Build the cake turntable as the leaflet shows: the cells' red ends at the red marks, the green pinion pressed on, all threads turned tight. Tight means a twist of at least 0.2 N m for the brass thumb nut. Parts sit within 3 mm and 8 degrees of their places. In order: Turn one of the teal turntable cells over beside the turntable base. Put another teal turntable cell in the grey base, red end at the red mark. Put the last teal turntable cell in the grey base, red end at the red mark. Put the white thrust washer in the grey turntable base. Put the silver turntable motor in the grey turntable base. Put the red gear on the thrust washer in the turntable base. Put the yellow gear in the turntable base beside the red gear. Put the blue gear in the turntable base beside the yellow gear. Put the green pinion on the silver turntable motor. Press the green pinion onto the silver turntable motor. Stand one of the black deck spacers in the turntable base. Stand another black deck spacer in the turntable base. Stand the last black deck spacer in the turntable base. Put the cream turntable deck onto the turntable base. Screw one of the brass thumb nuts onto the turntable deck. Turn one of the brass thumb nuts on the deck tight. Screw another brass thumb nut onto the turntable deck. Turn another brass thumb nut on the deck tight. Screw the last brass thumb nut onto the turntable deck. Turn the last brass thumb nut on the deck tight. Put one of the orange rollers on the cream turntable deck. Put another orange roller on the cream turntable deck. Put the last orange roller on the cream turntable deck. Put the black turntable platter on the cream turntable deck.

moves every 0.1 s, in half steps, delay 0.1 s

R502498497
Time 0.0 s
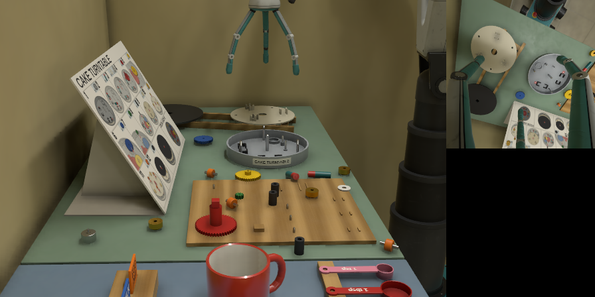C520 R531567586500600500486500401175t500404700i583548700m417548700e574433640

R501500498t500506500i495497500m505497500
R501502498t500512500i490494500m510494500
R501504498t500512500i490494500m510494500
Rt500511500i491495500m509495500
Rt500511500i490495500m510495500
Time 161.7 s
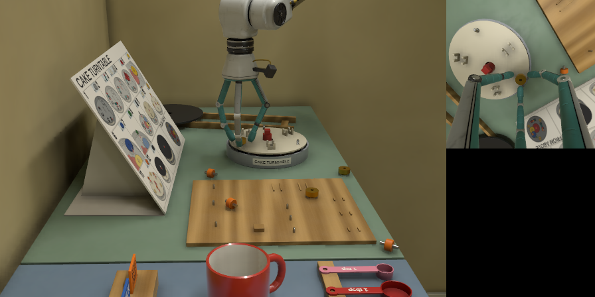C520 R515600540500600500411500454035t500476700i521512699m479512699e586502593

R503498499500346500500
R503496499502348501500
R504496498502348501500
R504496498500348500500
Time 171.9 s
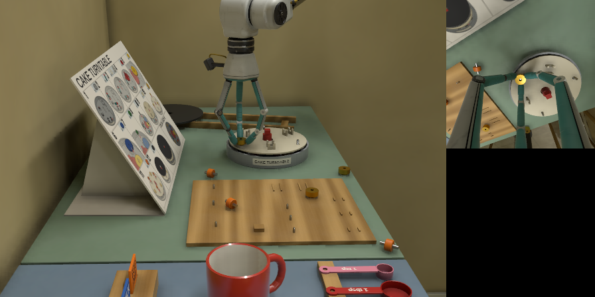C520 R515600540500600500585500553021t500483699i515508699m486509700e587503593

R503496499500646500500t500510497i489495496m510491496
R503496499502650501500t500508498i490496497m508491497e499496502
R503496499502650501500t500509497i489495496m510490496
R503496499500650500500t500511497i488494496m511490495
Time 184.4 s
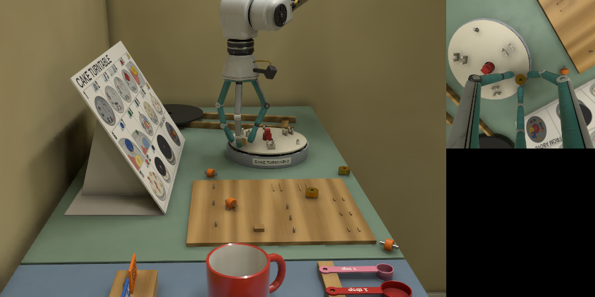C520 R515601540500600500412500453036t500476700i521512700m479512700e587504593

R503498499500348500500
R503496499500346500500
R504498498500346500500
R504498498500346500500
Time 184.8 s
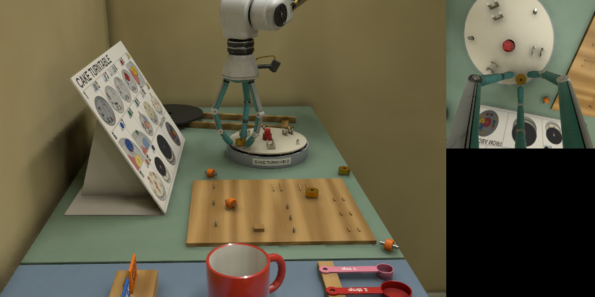C520 R515601540500600500481500402036t500476700i521512700m479512700e586504593

R504496498500348500500
R501496498500348500500
R503496499500348500500
R503498499500346500500
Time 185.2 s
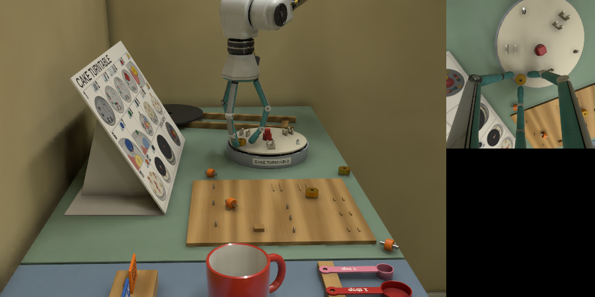C520 R515601540500600500565500424036t500476700i521512700m478512700e587504593

R503498499499346502500
R503496499499346502500
R503496499499348502500e499494502
R504496498500348500500
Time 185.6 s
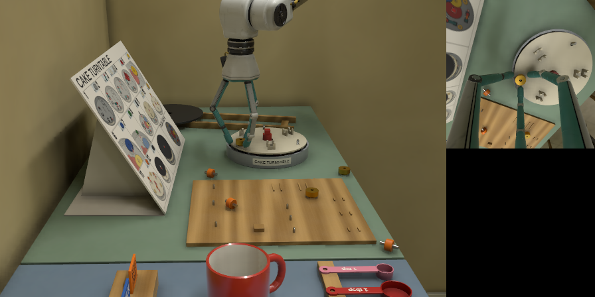C520 R515601540500600500600500503036t500476700i521512700m479512700e587504593

R501496498500374500500
R503498499500420500500
R503498499
hold
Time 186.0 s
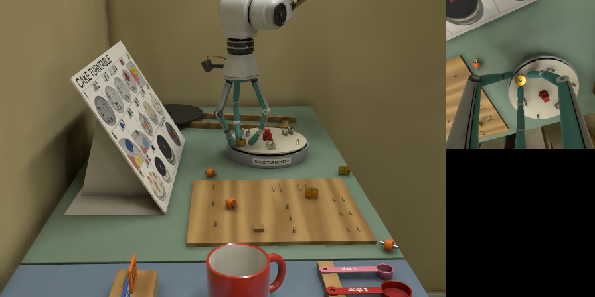C520 R515601540500600500577500564036t500476700i521512700m479512700e586503593

hold
hold
R504496498500504500500t500506500i495497500m505497500
R504496498500508500500t500511500i491495500m510494500
R503496499500510500500t500506498i493496498m507496498
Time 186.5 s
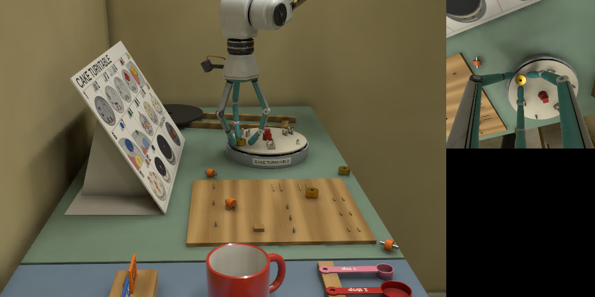C520 R515601540500600500576500565029t500480700i518511700m481511700e587503593

R503498499500510500500t500501500i499499500m501499500
R503498499500510500500t500507498i493496498m507496498
R504496498502518501500t500515496i484491495m516491495
R504496498502554501500t500521493i476487490m525486490
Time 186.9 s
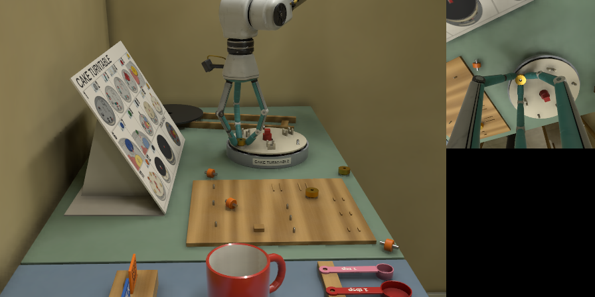C520 R515601540500600500580500560021t500483700i515508699m485508700e587503593

R504496498500598500500t500521492i475487489m525485489
R503496499500630500500t500520493m523484489
R503496499500644500500i474489489
R503496499500646500500i474490489m522483489
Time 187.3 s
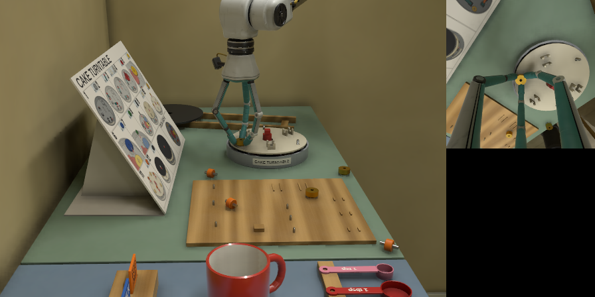C520 R515601540500600500598500520019t500485699i515506699m487509699e587504593

R504496498500648500500
R504496498500648500500
R504496498500648500500
R504496498500646500500
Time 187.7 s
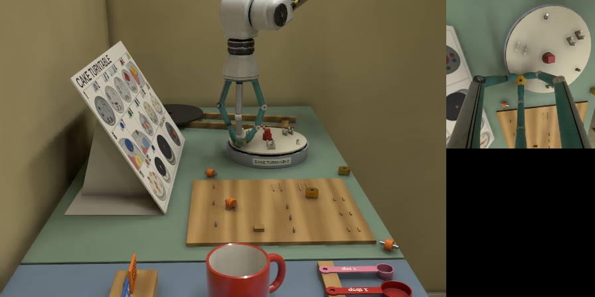C520 R515601540500600500572500430018t500485699i514507699m487509699e587504594

R504496498500646500500t500519493i474490489m523483489e496494500
R502496497501648498500
R502496497501646498500
R501496498500638500500
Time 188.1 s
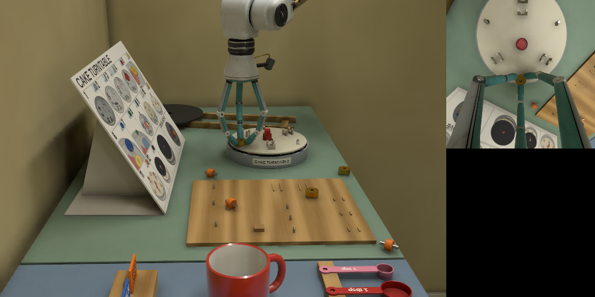C520 R515601540500600500505500400018t500485699i514507699m486508699e587503593

R501496498500626500500i474491490m523483489
R501496498500616500500
R501496498500608500500
R502496497500602500500
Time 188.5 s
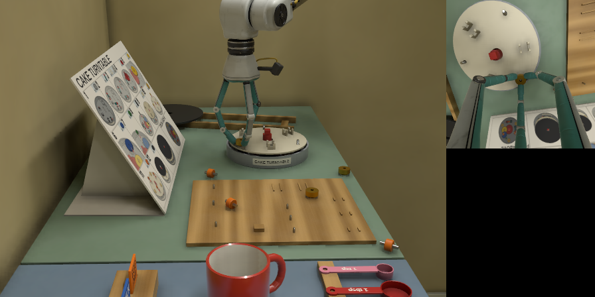C520 R515601540500600500429500430018t500485699i514507699m486508699e586503593

R502496497500598500500
R502496497500594500500i473493490m522481489
R501496498500592500500
R501496498500590500500i472495490m521479489
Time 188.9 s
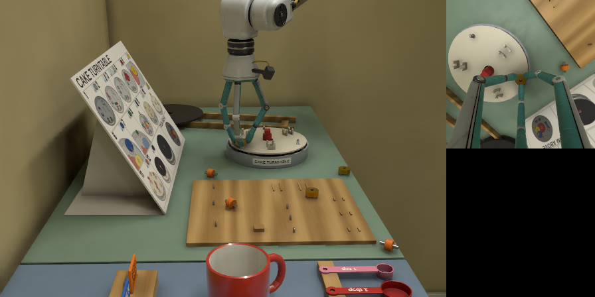C520 R515601540500600500402500480018t500485699i515505699m487510699e586504593

R501496498500588500500
R501496498500586500500t500518494i470497490m520477489
R501496498500586500500i470499490m519475489
R501496498500586500500i470501490
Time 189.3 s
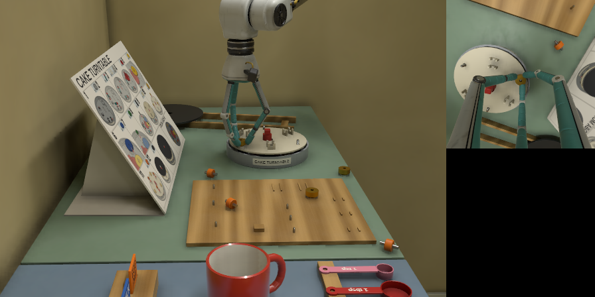C520 R515601540500600500405501530018t500485699i515503699m488512699e586504593

R500496500500584500500i469502489m517473488
R500496500500584500500m516471488
R504496500501578498500t500520493i477493491m516470488
R506496501500556500500i482492493m515469488
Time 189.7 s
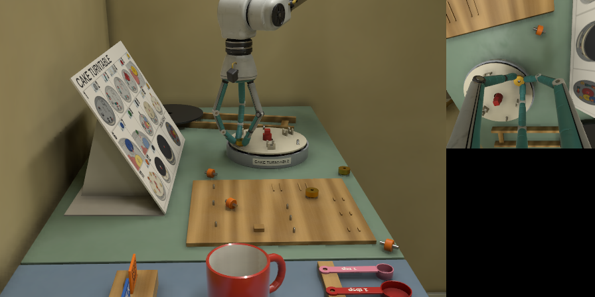C520 R514601540500600500430501571018t500483699i501514696m490512699e586504593

R508496498500530500500i492480494m513471489
hold
Ri493485495m510472490
hold
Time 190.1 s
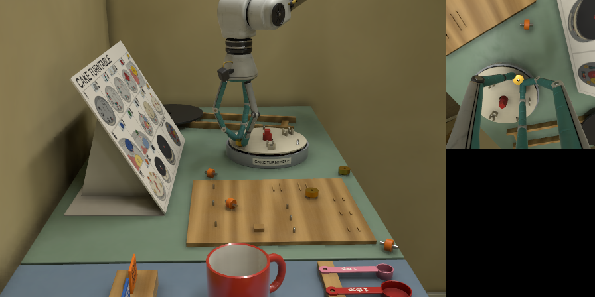C520 R514601541500600499444500583017t500481700i500512696m492511699e587504593

hold
R510498492500496500500t500512497i496492498m507490496
R511498490500492500500t500499500i499500500m500499500
R512498491500490500500i501500500m499500500
R512496491501492498500t500497500i501499500m498499500
R511488493501494498500t500497500i502498500m498498499
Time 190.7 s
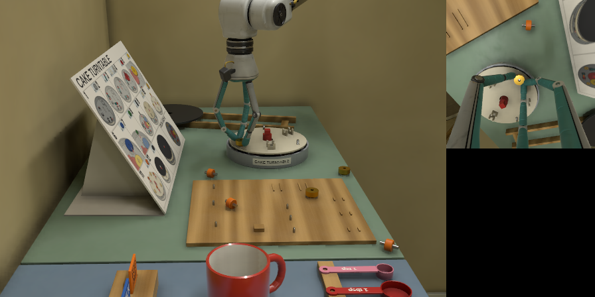C520 R514601540500600500442500581022t500480700i501515696m491515699e587504593

R510478492t500497500i502498500
R509470494t500494500i513500501m491500499
R508468495t500497500i519498502m489500500
R506474499t500499500i516498503m492500501
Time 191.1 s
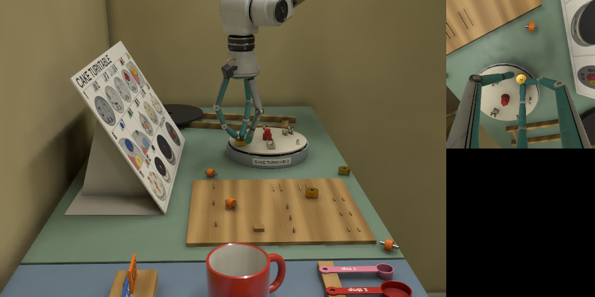C520 R516598539500600500440500580026t500476700i506515697m487513699e587504594

Ri507498502
R503494499i502498501
hold
hold
